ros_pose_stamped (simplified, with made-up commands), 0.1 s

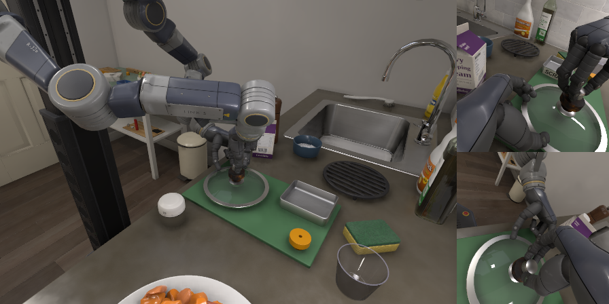R 514 88 90, -1 -1 -100, -64 77 0, 19, tips 15 28 124, 24 61 125, 7 63 125, -10 43 56, -22 42 51. L 464 141 40, 57 -56 -60, -74 -67 -8, 62, tips 16 -9 124, 23 -86 125, 6 -86 125, -10 -41 64, -21 -39 58. Base. Camera 806 -384 461, -48 71 -52, 82 57 2
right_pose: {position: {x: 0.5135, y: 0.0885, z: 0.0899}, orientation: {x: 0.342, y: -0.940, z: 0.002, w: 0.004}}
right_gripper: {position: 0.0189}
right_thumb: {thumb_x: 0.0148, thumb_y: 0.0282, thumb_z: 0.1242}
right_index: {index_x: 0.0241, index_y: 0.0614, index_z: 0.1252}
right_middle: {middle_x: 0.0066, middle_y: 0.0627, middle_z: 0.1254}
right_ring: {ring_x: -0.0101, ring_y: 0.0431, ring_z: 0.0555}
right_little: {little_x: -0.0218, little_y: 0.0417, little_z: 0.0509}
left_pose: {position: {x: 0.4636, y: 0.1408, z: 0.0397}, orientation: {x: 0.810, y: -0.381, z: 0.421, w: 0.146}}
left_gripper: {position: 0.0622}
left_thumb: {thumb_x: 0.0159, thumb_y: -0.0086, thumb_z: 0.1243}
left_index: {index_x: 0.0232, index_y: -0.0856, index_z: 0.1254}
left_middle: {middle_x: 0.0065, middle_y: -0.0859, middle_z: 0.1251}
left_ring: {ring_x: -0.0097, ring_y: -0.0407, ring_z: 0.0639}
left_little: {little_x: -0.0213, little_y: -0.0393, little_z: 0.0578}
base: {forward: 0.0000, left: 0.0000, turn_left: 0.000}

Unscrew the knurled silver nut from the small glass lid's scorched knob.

right_pose: {position: {x: 0.5137, y: 0.0886, z: 0.0898}, orientation: {x: 0.342, y: -0.940, z: 0.002, w: 0.004}}
right_gripper: {position: 0.0036}
right_thumb: {thumb_x: 0.0152, thumb_y: 0.0390, thumb_z: 0.1214}
right_index: {index_x: 0.0227, index_y: 0.0576, index_z: 0.1242}
right_middle: {middle_x: 0.0061, middle_y: 0.0564, middle_z: 0.1229}
right_ring: {ring_x: -0.0104, ring_y: 0.0426, ring_z: 0.0556}
right_little: {little_x: -0.0214, little_y: 0.0417, little_z: 0.0509}
left_pose: {position: {x: 0.4637, y: 0.1411, z: 0.0393}, orientation: {x: 0.811, y: -0.381, z: 0.420, w: 0.146}}
left_gripper: {position: 0.0627}
left_thumb: {thumb_x: 0.0148, thumb_y: -0.0085, thumb_z: 0.1243}
left_index: {index_x: 0.0232, index_y: -0.0854, index_z: 0.1253}
left_middle: {middle_x: 0.0058, middle_y: -0.0860, middle_z: 0.1256}
left_ring: {ring_x: -0.0099, ring_y: -0.0409, ring_z: 0.0633}
left_little: {little_x: -0.0211, little_y: -0.0393, little_z: 0.0580}
